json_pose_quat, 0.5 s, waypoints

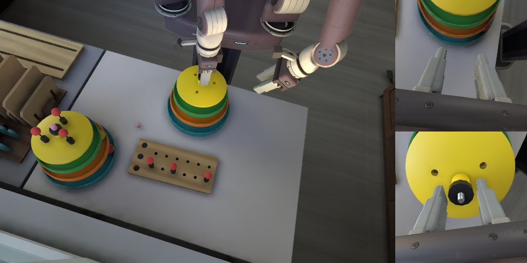R 307 -38 218, -1 0 -100, -96 -27 1, 43. L 317 147 245, -8 -53 -84, -99 14 0, 40. Base. Camera 837 -24 887, -44 0 -90, -16 98 8
{"right": {"position": [0.307, -0.038, 0.218], "rotation": [0.005, 0.797, -0.604, -0.003], "gripper": 0.043}, "left": {"position": [0.317, 0.147, 0.245], "rotation": [0.212, 0.629, -0.726, 0.181], "gripper": 0.040}, "base": [0.000, 0.000, 0.000]}

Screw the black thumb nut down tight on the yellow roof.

{"right": {"position": [0.306, -0.039, 0.218], "rotation": [0.006, 0.996, -0.091, -0.006]}}
